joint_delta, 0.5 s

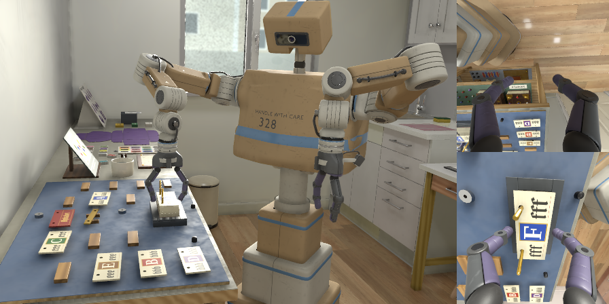R joints 111 33 -120 109 -67 9 28, 377 -261 73, 0 0 -100, -71 70 0, 68, tips 0 -43 146, 0 42 147. L joints 121 31 -117 107 -72 20 29, 388 247 150, 0 0 -100, 71 71 0, 68, tips 0 43 146, 0 -42 147. Torso joints 489. Base. Camera 1376 566 518, -83 -51 -22, -53 85 3

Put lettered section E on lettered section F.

R594509531519446592506501t500499500i500501500 L498500499500501498500501t500500500i500499500 T501 B500500500
